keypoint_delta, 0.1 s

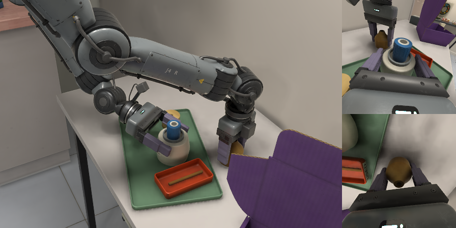R 185 677 726, 0 100 0, 69 0 72, 62. L 35 640 725, 85 22 -48, -50 0 -87, 84. Base. Camera 704, 2 61 79, 100 -4 0

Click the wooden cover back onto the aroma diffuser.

R500500500507500508492500492 L500500500506500511494500489 B500500500
